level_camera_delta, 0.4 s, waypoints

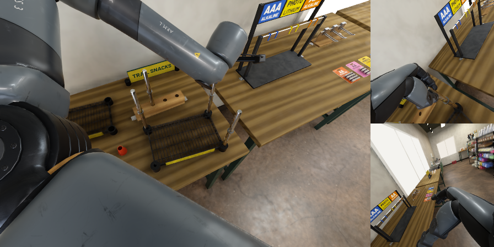R 501 233 134, -26 53 81, 95 0 31, 96, tips 17 -13 122, 29 106 123, 6 107 125, -18 107 121. L 106 405 441, 2 100 2, 1 2 -100, 6, tips 17 -35 123, 24 -58 124, 6 -58 124, -13 -40 60. Base. Camera 643, 0 85 53, 100 0 0

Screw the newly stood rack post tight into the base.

R500500500500500500500 L499500499501597502494t502478491i499510496m500510495r500499497 B500500500
